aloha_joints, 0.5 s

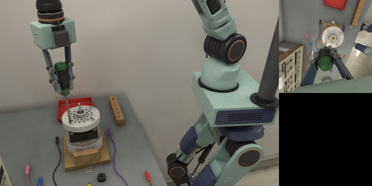R joints -25 30 -14 77 8 74 63, 560 153 296, 0 1 -100, -79 -61 0, 26. Torso joints 387. Base. Camera 385 810 642, -6 -86 -51, -100 7 0
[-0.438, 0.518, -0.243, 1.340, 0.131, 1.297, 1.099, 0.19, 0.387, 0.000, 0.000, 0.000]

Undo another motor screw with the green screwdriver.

[-0.489, 0.532, -0.320, 1.347, 0.173, 1.292, 1.517, 0.00, 0.386, 0.000, 0.000, 0.000]
